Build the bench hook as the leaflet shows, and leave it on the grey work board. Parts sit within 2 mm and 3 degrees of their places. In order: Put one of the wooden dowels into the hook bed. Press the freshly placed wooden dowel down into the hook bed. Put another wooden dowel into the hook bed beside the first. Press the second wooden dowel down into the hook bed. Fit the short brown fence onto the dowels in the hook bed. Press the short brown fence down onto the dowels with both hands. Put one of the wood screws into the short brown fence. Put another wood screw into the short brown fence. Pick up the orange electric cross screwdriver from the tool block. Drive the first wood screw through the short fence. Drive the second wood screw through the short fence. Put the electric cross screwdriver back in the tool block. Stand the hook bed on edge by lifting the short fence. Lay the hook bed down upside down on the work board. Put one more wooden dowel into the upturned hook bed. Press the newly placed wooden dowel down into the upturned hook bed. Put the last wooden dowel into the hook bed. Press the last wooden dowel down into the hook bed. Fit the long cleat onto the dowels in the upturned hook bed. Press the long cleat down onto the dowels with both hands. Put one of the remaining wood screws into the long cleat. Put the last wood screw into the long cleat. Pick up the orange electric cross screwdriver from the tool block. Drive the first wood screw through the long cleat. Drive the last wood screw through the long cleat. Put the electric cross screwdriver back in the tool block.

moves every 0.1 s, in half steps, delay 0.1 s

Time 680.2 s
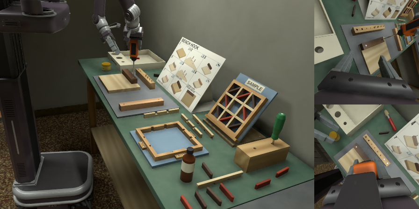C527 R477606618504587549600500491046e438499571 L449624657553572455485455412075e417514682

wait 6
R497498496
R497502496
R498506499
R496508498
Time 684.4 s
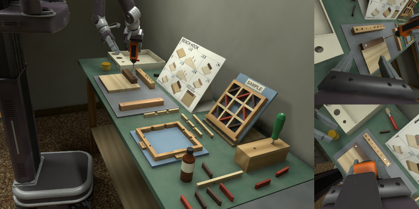C527 R477609618503587549600501492046e439502571 L449624657553572455485455412075e417514682

hold
R496518498
R496518498
hold
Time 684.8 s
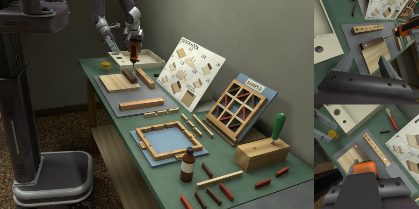C527 R477610618503587549600501492046e440502571 L449624657553572455485455412075e417514682

R496518498
R496518498
hold
R497520496
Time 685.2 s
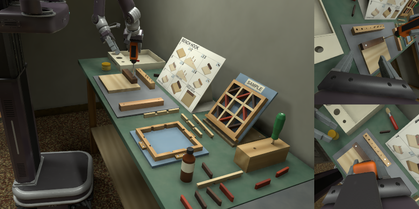C527 R477610618503587549600501492046e440503571 L449624657553572455485456412075e417514682

hold
hold
R496520498
hold
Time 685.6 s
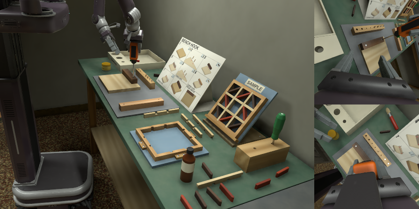C527 R477610618503587549600501492046e440503571 L449624657553572455485456412075e417514682

hold
hold
hold
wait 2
R496508498
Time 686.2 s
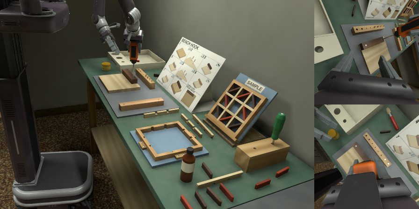C527 R477610618503587549600501493046e440503571 L449624657553572455485455412075e417514682

R496494498
R496470500497504501500
R493448501496502500500
R487434504487500500500
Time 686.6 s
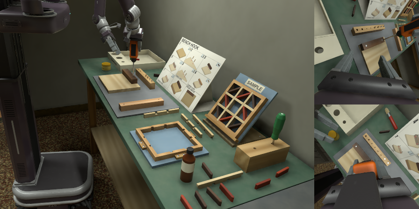C527 R477607618504588548600501491046e438500571 L450625657553572455485455412075e417514682

R480436508479502501500
R484450510481502502500
R489468508486502502500
R494484504
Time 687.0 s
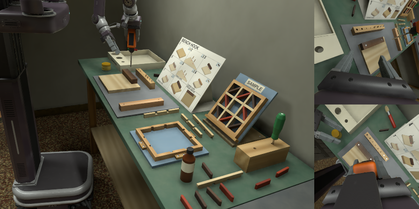C527 R474595620504593536599500489046e434487575 L449624657553572455485455412075e417514682

R496492498497500501500
R497496496
hold
hold
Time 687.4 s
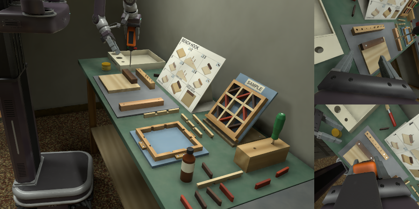C527 R473594620503594533599500489046e434486576 L449624657553572455485455412075e417514682

B501495502
B502487504
B503477507
B505468510
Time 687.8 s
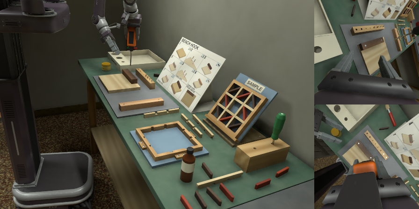C527 R474594619503594533600500490046e435486574 L450625655553572455486455412075e417514680

B507460513
B508453516
B509447518
B510442519
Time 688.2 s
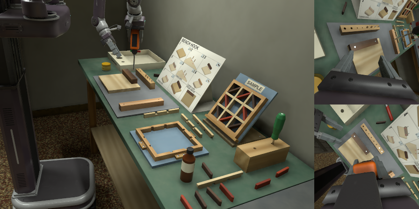C527 R479594605501594533600500494046e441486561 L453624640555572458490455411075e420514665

B510438520
B510435521
B511434522
B512434522
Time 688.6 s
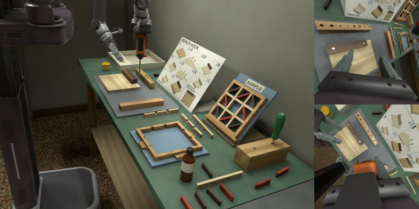C527 R488594586499594533600500501046e452486540 L460624619558572461495455411075e424514643

B511436521
B510438520
B510442519
B509448518
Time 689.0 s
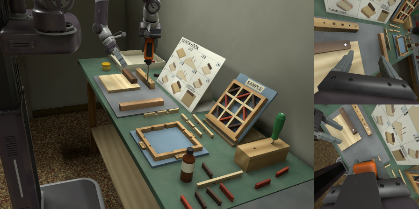C527 R498594567497594533600500507046e465486519 L468624598560572465501456410075e430514620

B508454516
B506461513
B505469510
B504478507
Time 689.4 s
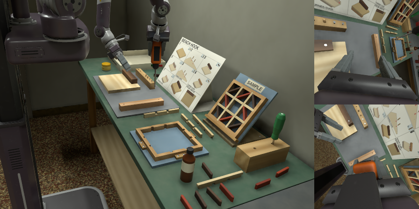C527 R506594554496594533599501512046e476486504 L474624584561572468505456411075e436514603

B502487504
hold
hold
hold
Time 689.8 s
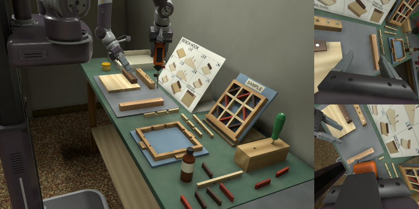C527 R508594551495594533599500513046e479486499 L476624581562572469506456411075e438514598

hold
hold
hold
hold
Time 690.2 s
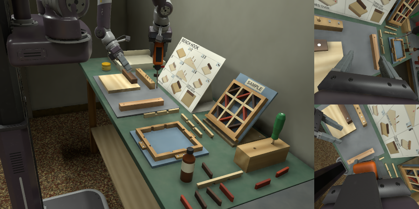C527 R507594552495594533599500513046e479486500 L475624581562572468506455411075e438514598

hold
hold
R508498481500504500500
R522498461501510498500
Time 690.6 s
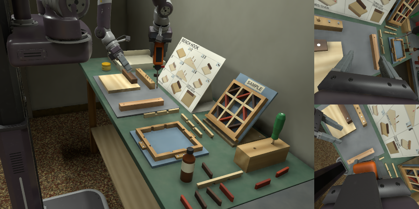C527 R507594551496594533599500512046e479486500 L475624581562572468506455411075e438514598

R538498437504518498500
R549500418504524498500
R557502409501528498500
R558502407501528498500
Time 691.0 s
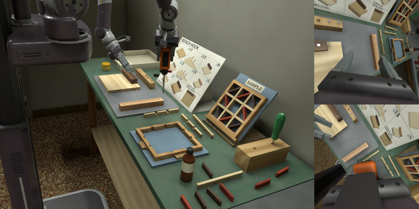C527 R517595537501593536600499497046e482485492 L475624581562572468506455411075e438514598

R557502409503528497500
R556502406503528497500
R556502406503528497500
R558502407503530497500
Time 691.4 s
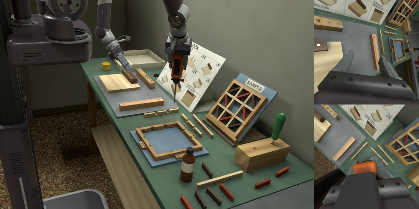C527 R530596517511592537597498476046e486485480 L475624581562572468506455411075e438514598

R558502407503530497500
R556502406503528497500
R559500406503528497500
R556502406501528498500
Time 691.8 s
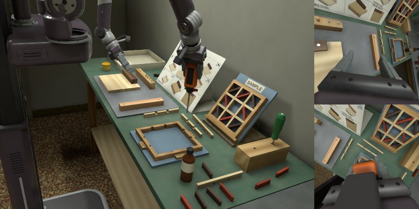C527 R543597497520591536590498456046e490487469 L475624581562572468506455411075e438514598

R556502406501528498500
R558500407503530497500
R558500407501528496500
R556500406501528496500
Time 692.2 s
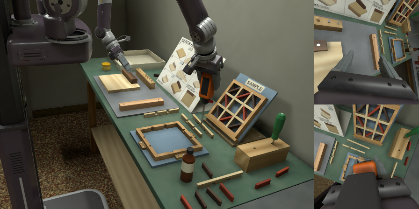C527 R556598477529590533578498437046e495491458 L475624581562572468506456411075e438514598

R556500406503528497500
R559500406503530497500
R558500407503530497500
R555498408503528497500
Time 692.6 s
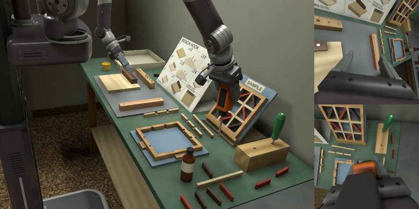C527 R570599457537589528563498422046e500496448 L475624581562572469506456411075e438514598

R555498408503528497500
R553500414503528497500
R541498433503520497500
R526496454500514497500
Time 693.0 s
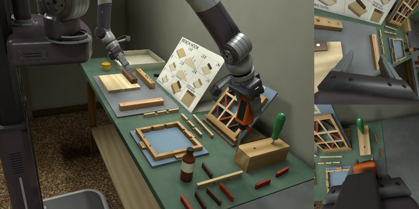C527 R582600438543587522546500411046e505503439 L475624581562572469506456411075e438514598

R511496478
hold
R499494502
hold
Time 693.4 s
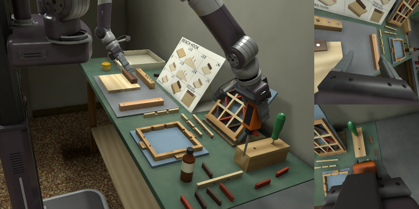C527 R584600433545587520542499409046e506505436 L475624581562572469506456411075e438514598

hold
hold
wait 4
R495494503
hold
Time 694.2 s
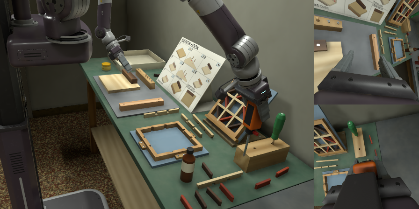C527 R585600433545587520542499409046e506505436 L475624581562572469506456411075e438514598

hold
hold
R505496510
R515496523
R527496539
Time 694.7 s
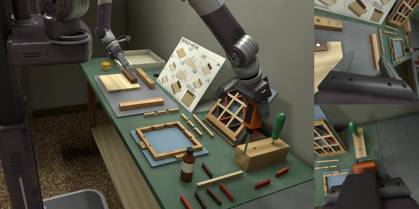C527 R586600435545587520542500409046e506505437 L475624581562572469506456411075e438514598

R538496551501500498500
R544496559
R546496560
R541498553
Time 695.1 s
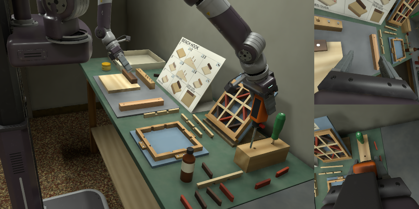C527 R595600446545587521542500409046e511510443 L476624581562572469506456411075e438514598

R535502545
R521508531
R508514515
R502516504
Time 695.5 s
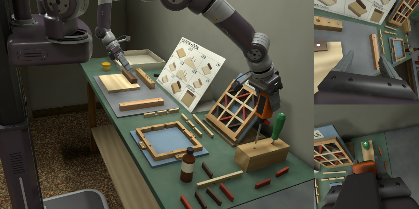C527 R602602455545587520542500409046e515517449 L476624581562572469506456411075e438514598

R497518500
R496518499
R496514499
R497508500
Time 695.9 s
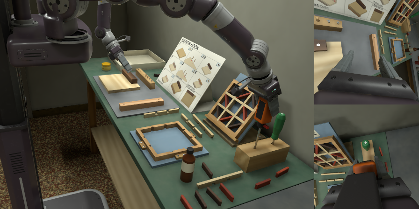C527 R602607455545587520542500409046e515521449 L475624581562572469506456411075e438514598

R497504500
hold
hold
R497496503
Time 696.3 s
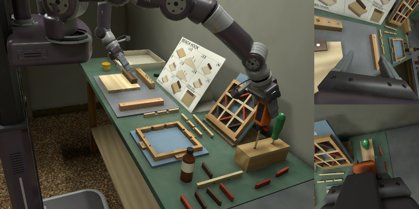C527 R602609455545587520542499409046e516523449 L475624581562572469506456411075e438514598

hold
hold
R499504502
R497516500
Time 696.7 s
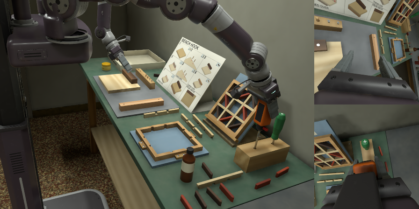C527 R602609455545587520542499409046e516523449 L475624581562572469506456411075e438514598

R496536502
R497558503
R499576502
R506550500
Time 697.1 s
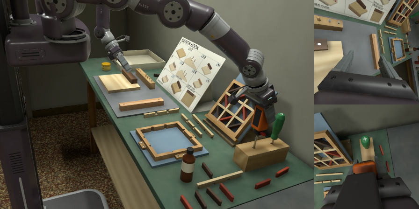C527 R601617456545587520542499409046e516529449 L475624581562572468506455411075e438514598

R500520497
R494506498
hold
hold
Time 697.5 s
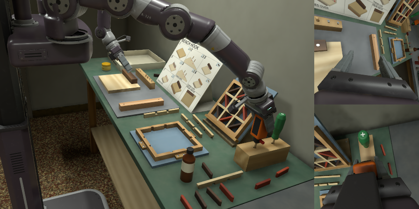C527 R602622455545587521542500409046e516536449 L475624581562572469506456411075e438514598

hold
hold
hold
hold
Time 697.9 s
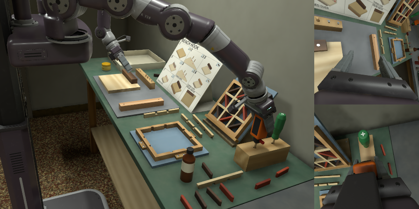C527 R602622455545587521542500409046e516537449 L476624581562572469506456411075e438514598

hold
hold
hold
R497496497500500500522
hold
